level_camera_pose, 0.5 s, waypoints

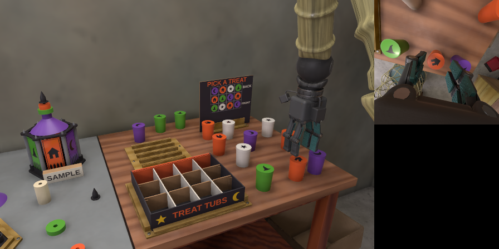R 320 392 735, 0 100 0, 92 0 39, 57. Base. Camera 1302, -1 40 92, 100 1 0
R580598434500600500592500539057 B500500500

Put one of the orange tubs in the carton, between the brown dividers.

R580607433500600500591500541057
